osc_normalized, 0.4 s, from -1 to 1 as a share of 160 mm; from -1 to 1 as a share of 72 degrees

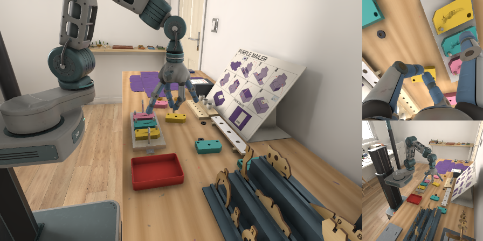R 505 35 893, 1 0 -100, -36 93 0, 3, tips 0 -10 157, 101 0 154, 0 11 157, -104 0 153. Base. Camera 357 -639 1186, 23 86 -46, 97 -23 5

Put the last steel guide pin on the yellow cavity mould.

[-0.596, -0.270, 0.013, 0.004, -0.003, -0.196, 1.00, 0.000, 0.000, 0.000, -0.007, 0.000, 0.000, 0.000, 0.000, 0.000, -0.007, 0.000, -0.002, 0.000, 0.000, 0.000]
